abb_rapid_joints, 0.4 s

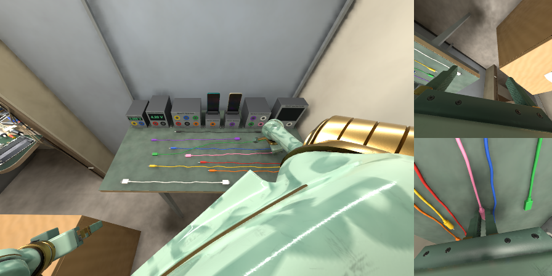R joints -19 35 23 90 53 -109 144, 180 -606 15, -24 -32 -92, 80 -60 0, 11. L joints -1 24 -11 131 59 -116 53, 373 240 144, 40 -9 -91, 19 98 -1, 110. Torso joints 429. Base. Head -40 51. Camera 96 -48 660, 48 -40 -78, -64 -77 0
T_ROB_R: MoveAbsJ [-19.3,34.9,23.4,90.2,52.6,-108.5,144.4], vmax, fine, tool0;
T_ROB_R: g_MoveTo 10.6;
T_ROB_L: MoveAbsJ [-1.4,24.3,-10.7,130.6,58.9,-116.2,52.9], vmax, fine, tool0;
T_ROB_L: g_MoveTo 110.0;
Set_torso [428.8];
Set_base [0.0,0.0,0.0];
Set_head [-39.6,51.2];

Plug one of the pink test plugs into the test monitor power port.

T_ROB_R: MoveAbsJ [-23.9,36.8,28.0,99.6,59.6,-116.2,144.9], vmax, fine, tool0;
T_ROB_R: g_MoveTo 0.5;
T_ROB_L: MoveAbsJ [-1.4,24.3,-10.6,130.8,59.0,-116.3,53.0], vmax, fine, tool0;
Set_base [0.3,0.0,0.0];
